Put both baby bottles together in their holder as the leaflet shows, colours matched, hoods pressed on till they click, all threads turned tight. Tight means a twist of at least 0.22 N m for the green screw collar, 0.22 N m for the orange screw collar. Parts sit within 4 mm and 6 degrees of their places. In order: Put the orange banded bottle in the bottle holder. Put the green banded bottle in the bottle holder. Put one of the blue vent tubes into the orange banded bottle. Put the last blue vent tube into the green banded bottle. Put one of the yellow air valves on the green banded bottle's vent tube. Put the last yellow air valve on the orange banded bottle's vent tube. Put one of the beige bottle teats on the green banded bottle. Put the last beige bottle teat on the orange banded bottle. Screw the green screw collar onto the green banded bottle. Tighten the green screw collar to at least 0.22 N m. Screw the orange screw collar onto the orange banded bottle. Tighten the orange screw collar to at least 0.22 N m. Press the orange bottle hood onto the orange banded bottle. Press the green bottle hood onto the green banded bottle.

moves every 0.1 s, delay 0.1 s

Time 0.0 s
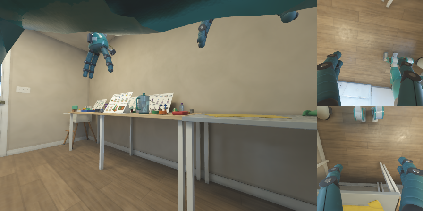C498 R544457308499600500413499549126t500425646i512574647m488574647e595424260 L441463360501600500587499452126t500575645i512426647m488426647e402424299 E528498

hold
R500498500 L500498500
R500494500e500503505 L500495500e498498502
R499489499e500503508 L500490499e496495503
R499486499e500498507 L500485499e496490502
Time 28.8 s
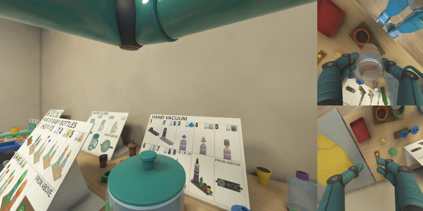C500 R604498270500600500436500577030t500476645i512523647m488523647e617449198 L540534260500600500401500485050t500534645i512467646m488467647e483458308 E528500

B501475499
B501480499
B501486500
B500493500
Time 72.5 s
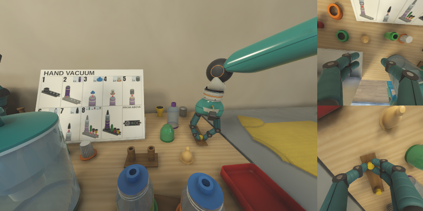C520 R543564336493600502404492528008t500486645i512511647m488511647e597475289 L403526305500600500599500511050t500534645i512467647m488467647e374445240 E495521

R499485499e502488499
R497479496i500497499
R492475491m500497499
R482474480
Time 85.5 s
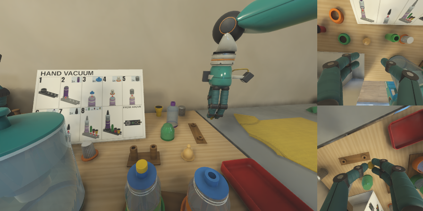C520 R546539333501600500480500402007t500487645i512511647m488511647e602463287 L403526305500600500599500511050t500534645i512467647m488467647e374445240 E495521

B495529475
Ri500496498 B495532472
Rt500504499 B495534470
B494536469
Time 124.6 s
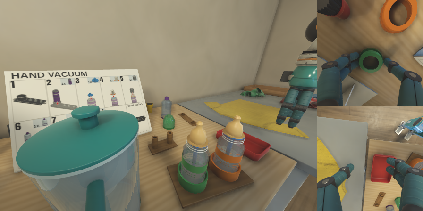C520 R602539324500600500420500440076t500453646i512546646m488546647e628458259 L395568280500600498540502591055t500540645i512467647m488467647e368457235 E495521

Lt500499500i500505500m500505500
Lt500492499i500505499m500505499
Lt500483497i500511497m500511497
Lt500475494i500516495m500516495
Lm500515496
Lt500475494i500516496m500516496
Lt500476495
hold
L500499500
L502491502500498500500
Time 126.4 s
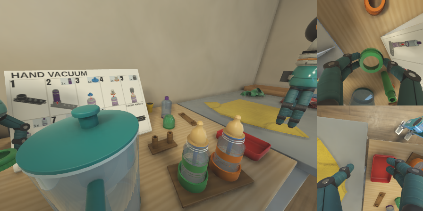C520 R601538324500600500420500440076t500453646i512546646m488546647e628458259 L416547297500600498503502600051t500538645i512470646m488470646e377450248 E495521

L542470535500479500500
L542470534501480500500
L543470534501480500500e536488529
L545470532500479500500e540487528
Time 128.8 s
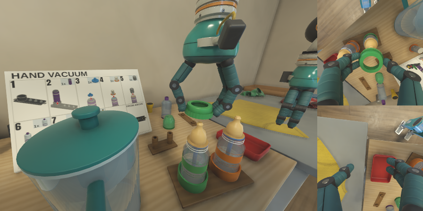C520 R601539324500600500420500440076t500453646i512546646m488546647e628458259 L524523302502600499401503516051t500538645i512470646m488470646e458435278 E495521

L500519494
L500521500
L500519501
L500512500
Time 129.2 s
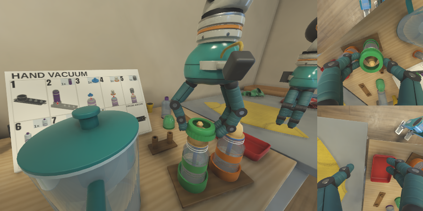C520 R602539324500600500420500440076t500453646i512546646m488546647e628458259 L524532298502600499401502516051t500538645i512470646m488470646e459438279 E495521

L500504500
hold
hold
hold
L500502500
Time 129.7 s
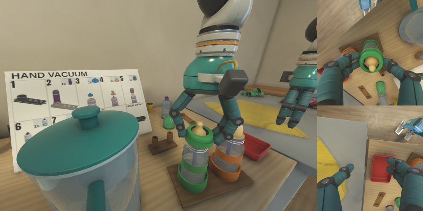C520 R601539324500600500420500440076t500453646i512546646m488546647e628458259 L524535298502600499401502516051t500538645i512470646m488470646e460439280 E495521

L500503500501500501500
L500503500
L501502501500500500500
L501503501
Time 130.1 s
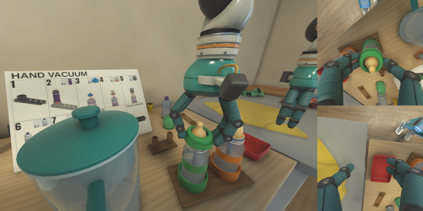C520 R601539324500600500420500440076t500453646i512546646m488546647e628458259 L524536298502600500401502516051t500538645i512470646m488470646e460440280 E495521

L500504500
L500500500
hold
hold
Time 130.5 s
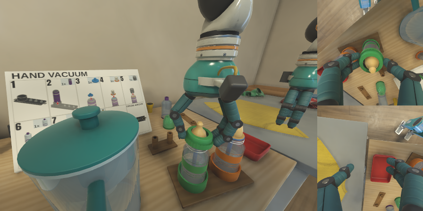C520 R601539324500600500420500440076t500453646i512546646m488546647e628458259 L524536298502600500401502515051t500538645i512470646m488470646e461440280 E495521

hold
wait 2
L500502499
L500503499
hold
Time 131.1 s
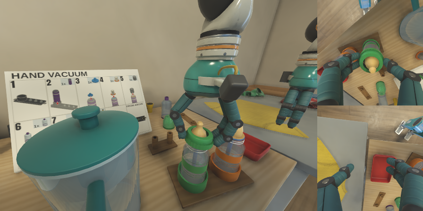C520 R601539324500600500420500440076t500453646i512546646m488546647e628458259 L524536298502600500401502515051t500538645i512470646m488470646e461440280 E495521

hold
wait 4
L500501500500500499500
L499500500
L499500500
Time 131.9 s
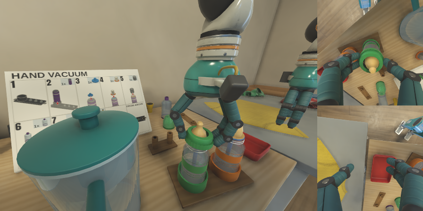C520 R601539324500600500420500440076t500453646i512546646m488546647e628458259 L524536298502600500401502515051t500538645i512470646m488470646e461440280 E495521

L499500500
hold
hold
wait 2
L500502501
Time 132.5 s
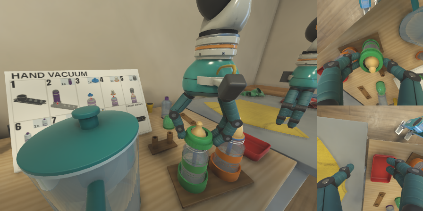C520 R601539324500600500420500440076t500453646i512546646m488546647e628458259 L524536298502600500401502515051t500538645i512470646m488470646e460440280 E495521

L500504501
L500506500
L500500500
L499499500
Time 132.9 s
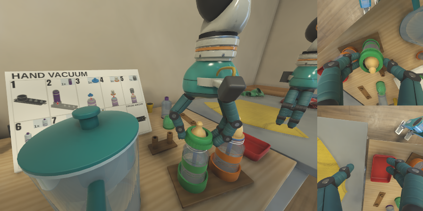C520 R601539324500600500420500440076t500453646i512546646m488546647e628458259 L524536298502600500401502515051t500538645i512470646m488470646e460440280 E495521

hold
hold
hold
hold
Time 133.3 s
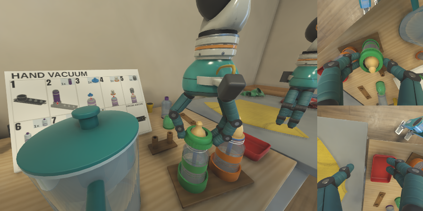C520 R601539324500600500420500440076t500453646i512546646m488546647e628458259 L524536298502600500401502515051t500538645i512470646m488470646e460440280 E495521

hold
L500502500
L500503500
R500500500
hold
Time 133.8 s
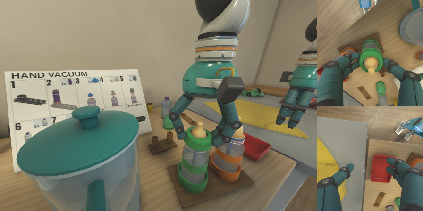C520 R601539324500600500420500440076t500453646i512546646m488546647e628458259 L524537298502600500401502515051t500538645i512470646m488470646e460440280 E495521

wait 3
L500501500
L500504500500500501500
L500505500
L500504500
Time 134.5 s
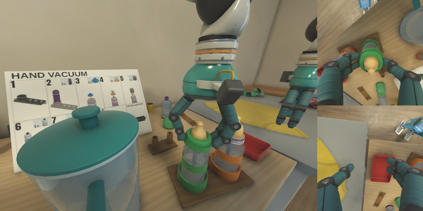C520 R602539324500600500420500440076t500453646i512546646m488546647e628458259 L524538298502600500401502515051t500538645i512470646m488470646e460441280 E495521

L500503500
hold
hold
L500500500500501500500
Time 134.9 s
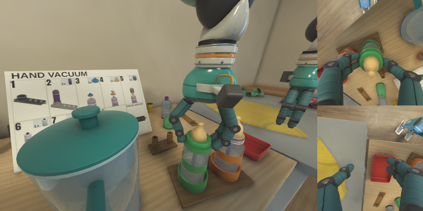C520 R601539324500600500420500440076t500453646i512546646m488546647e628458259 L524539298502600500401502515051t500538645i512470646m488470646e461442280 E495521

L500501500500515500500
L500502499500533501500
L500503499499542501500
L500503498499544502500
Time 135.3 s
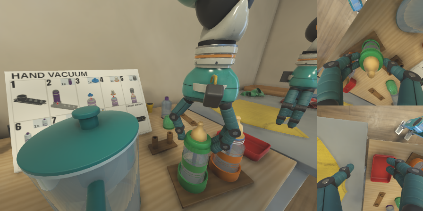C520 R601539324500600500420500440076t500453646i512546646m488546647e628458259 L524539298502600500411502546051t500538645i512470646m488470646e460443281 E495521

L499503498499544502500
L499503498499544501500
L499503499499545501500
L499503499499545502500
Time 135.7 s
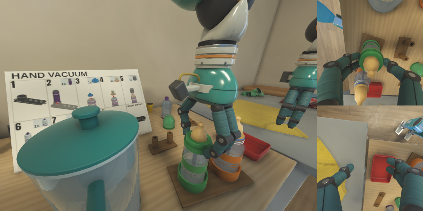C520 R601539324500600500420500440076t500453646i512546646m488546647e628458259 L523539297501600498459502591051t500538645i512470646m488470646e457447283 E495521

L499502498499544502500
L499502498499544501500
L499503499499545501500
L499502499499545501500
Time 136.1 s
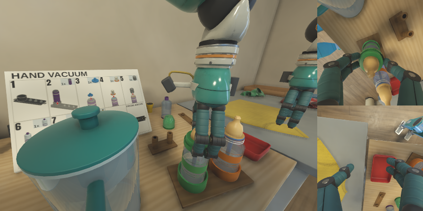C520 R601539324500600500420500440076t500453646i512546646m488546647e628458259 L523539297500600498524502597051t500538645i512470646m488470646e456451284 E495521

L499502499499545501500
L498503499499545502500
L499503499499544502500
L499503499499545502500
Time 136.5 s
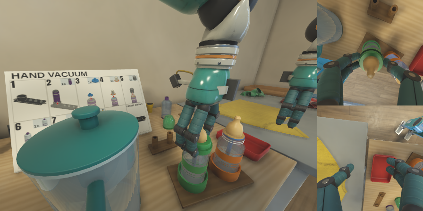C520 R601539324500600500420500440076t500453646i512546646m488546647e628458259 L522539297499600499580501561051t500538645i512470646m488470646e454454285 E495521

L499502499498545502500
L498503500498544502500
L498503500499544502500
L499503500499545502500
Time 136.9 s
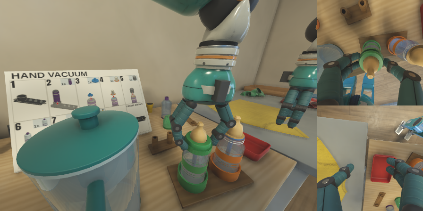C520 R601539324500600500420500440076t500453646i512546646m488546647e628458259 L522539298498600500600502498051t500538645i512470646m488470646e453457285 E495521

L499503500499545502500
L499503501499544502500
L499502501499544502500
L499502501499545502500
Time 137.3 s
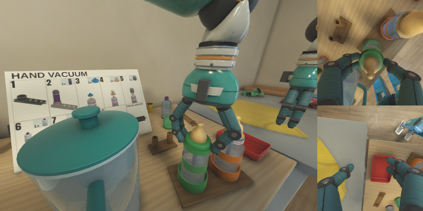C520 R601539324500600500420500440076t500453646i512546646m488546647e628458259 L522539298499600502577502436051t500538645i512470646m488470646e452459286 E495521

L500503501499545502500
L500503501499544502500
L500502500499544502500
L500502500499545502500
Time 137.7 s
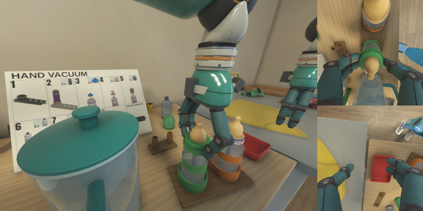C520 R601539324500600500420500440076t500453646i512546646m488546647e628458259 L522539299500600502520502402051t500538645i512470646m488470646e452461286 E495521

L501503500499545501500
L501503500499544501500
L500502500500544501500
L500502500500545502500
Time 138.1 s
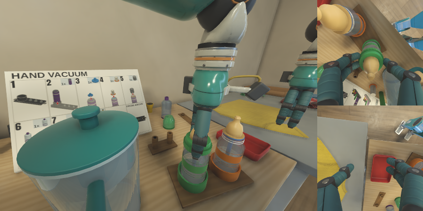C520 R601539324500600500420500440076t500453646i512546646m488546647e628458259 L523540299501600502455502411051t500538645i512470646m488470646e451463286 E495521

L501502500499545502500
L501503499499544501500
L501503499499537501500
L500502499499521501500
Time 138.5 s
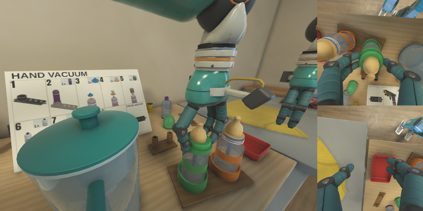C520 R601539324500600500420500440076t500453646i512546646m488546647e628458259 L523540299502600501413502451051t500538645i512470646m488470646e450464287 E495521

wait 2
Lt500480496i500515497m500515497
L500501500t500491499i500506499m500506499
Lt500501500i500499500m500499500
L500501499500496500500t500502500i500498500m500498500
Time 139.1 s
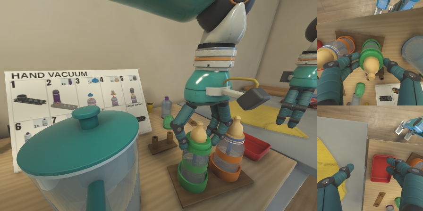C520 R601539324500600500420500440076t500453646i512546646m488546647e628458259 L524540299502600501405502468052t500538645i512469646m488469647e450464287 E495521

L499501500501478500500t500503500i500497500m500497500
L499501501501458499500t500503500i500496500m500496500
L499500500501449499500t500505500i500492500m500491500
L498500500501448499500t500502500m500493500
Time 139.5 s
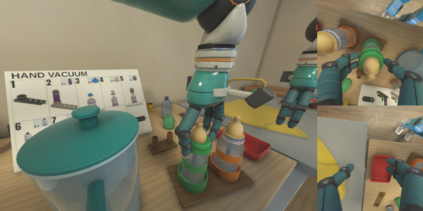C520 R601539324500600500420500440076t500453646i512546646m488546647e628458259 L523540299501600502428502431059t500542645i512466646m488466647e451464287 E495521

L498500500501447498500t500499500m500495500
L499500500501447498500t500498500e501493499
L499500499501447499500
L499500499501448499500i500499500
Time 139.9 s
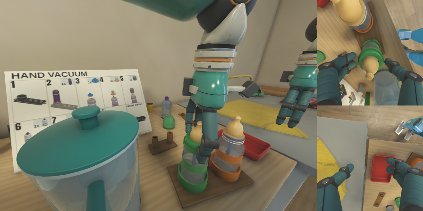C520 R601539324500600500420500440076t500453646i512546646m488546647e628458259 L523540299500600502499502400065t500542645i512460646m488460647e451462286 E495521

L499500499501448499500
L499499499501448499500
L499500499501447499500
L500500498502447499500
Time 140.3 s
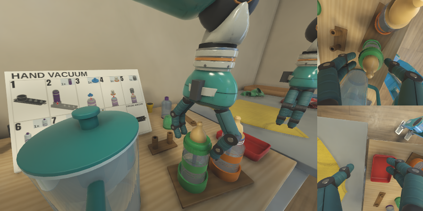C520 R601539324500600500420500440076t500453646i512546646m488546647e628458259 L522540298498600501571502430065t500542645i512459646m488459647e452461286 E495521

L500500498502448499500
L500501499501448498500e502494499
L501501499501447498500
L501499499501447499500
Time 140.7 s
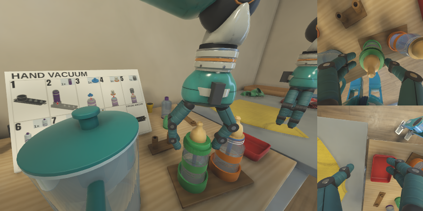C520 R601539324500600500420500440076t500453646i512546646m488546647e628458259 L522540297498600500600502502065t500542645i512459646m488459647e453459286 E495521

L501500499501448499500
L501500499501448498500
L502500499501447498500
L501500500501447499500
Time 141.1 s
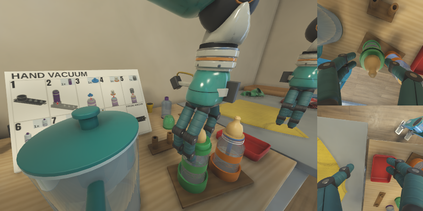C520 R601539324500600500420500440076t500453646i512546646m488546647e628458259 L523540297499600499568502573065t500542645i512459646m488459647e454457285 E495521

L501500500501448499500e504492498
L502500501501448499500
L501500501501448499500
L501501501501447499500
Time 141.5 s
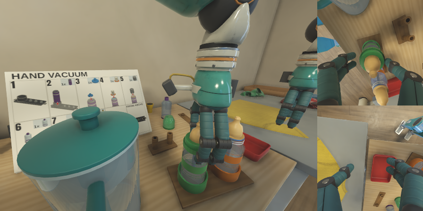C520 R601539324500600500420500440076t500453646i512546646m488546647e628458259 L523540297500600498495502600065t500542645i512459646m488459647e455454285 E495521

L501500501501447498500
L500500501501452498500
L500499501501470499500
L500500500500489500500
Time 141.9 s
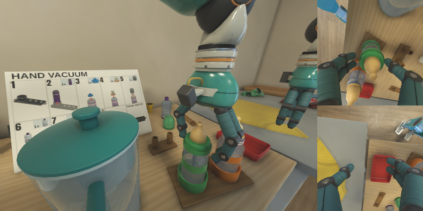C520 R601539324500600500420500440076t500453646i512546646m488546647e628458259 L524540298502600499430502571065t500542645i512459646m488459647e456451284 E495521

hold
hold
Lt500496500i500504500m500504500
Lt500495500i500505500m500505500
Lt500495500i500505500m500505500
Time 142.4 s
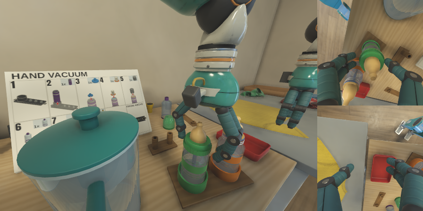C520 R601539324500600500420500440076t500453646i512546646m488546647e628458259 L524540297502600499427502568064t500542645i512460646m488460647e456451284 E495521

Lt500495500i500505500m500505500
Lt500495500i500505500m500505500
Lt500500501i500505500m500505500
Lt500494499
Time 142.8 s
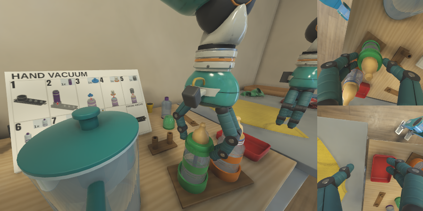C520 R601539324500600500420500440076t500453646i512546646m488546647e628458259 L524540297501600499427502568054t500537645i512465647m488465647e456451284 E495521

Lt500479495i500513497m500514497
Lt500466488i500522494m500522494
Lt500464486i500526492m500527492
Lt500464486i500528491m500529491
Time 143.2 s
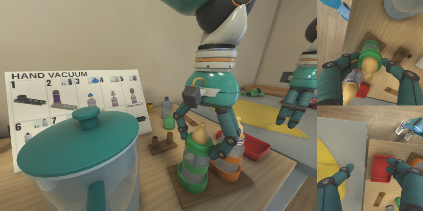C520 R601539324500600500420500440076t500453646i512546646m488546647e628458259 L524540297501600499427502568050t500535645i512467646m488467647e456451284 E495521

hold
Lt500465487
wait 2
L500501500500510500500
L500503500500527501500
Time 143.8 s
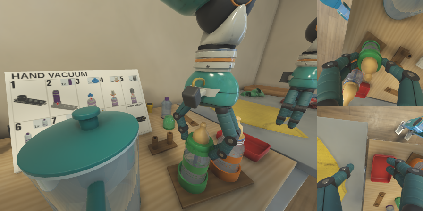C520 R601539324500600500420500440076t500453646i512546646m488546647e628458259 L524540297502600499428502570050t500534645i512467646m488467647e456451284 E495521

L501505500499539501500
L501506500499543501500
L501506500499544501500
L501506499499544502500
